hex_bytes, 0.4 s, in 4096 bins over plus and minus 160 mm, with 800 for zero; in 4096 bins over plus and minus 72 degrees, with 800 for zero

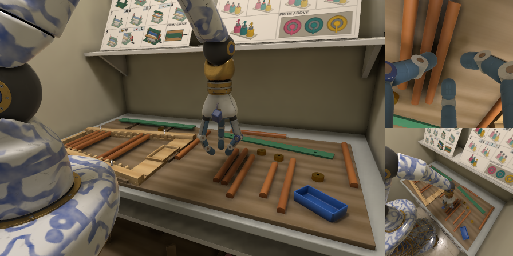R 60 268 608, -1 100 0, -77 0 64, 31, tips 0 -24 146, 20 12 146, -20 11 146. Base. Camera 1147, -2 32 95, 100 5 0

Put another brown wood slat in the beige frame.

6E724E8CC80080B6F7C7E800800800800800800800800800800800800
